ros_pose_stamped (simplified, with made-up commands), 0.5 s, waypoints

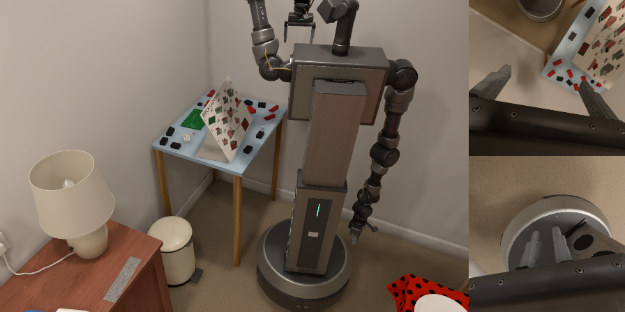R -70 -236 450, -16 0 -99, -89 43 15, 20. L 356 150 1340, 0 0 -100, 0 100 0, 110. Base. Camera -1383 223 2042, 77 10 -63, 13 -99 0
right_pose: {position: {x: -0.0697, y: -0.2359, z: 0.4501}, orientation: {x: 0.530, y: -0.844, z: -0.043, w: 0.068}}
right_gripper: {position: 0.0196}
left_pose: {position: {x: 0.3563, y: 0.1501, z: 1.3401}, orientation: {x: 0.000, y: -1.000, z: -0.001, w: 0.000}}
left_gripper: {position: 0.1100}
base: {forward: 0.0000, left: 0.0000, turn_left: 0.000}

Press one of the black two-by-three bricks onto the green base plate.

right_pose: {position: {x: -0.0704, y: -0.2352, z: 0.4505}, orientation: {x: 0.530, y: -0.844, z: -0.043, w: 0.069}}
left_pose: {position: {x: 0.3558, y: 0.1517, z: 1.3401}, orientation: {x: 0.000, y: -1.000, z: 0.000, w: 0.000}}
base: {forward: 0.1034, left: 0.0137, turn_left: 0.273}
